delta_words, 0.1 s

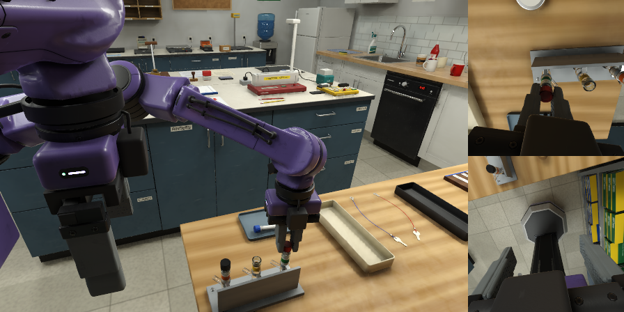R -124 208 210, 0 100 0, 25 0 -97, 94. L 110 419 411, 0 100 0, -100 0 -7, 19. Camera 544, 0 47 88, 100 0 0

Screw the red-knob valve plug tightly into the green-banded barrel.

R near 1 L near 1 cw 38 close 5
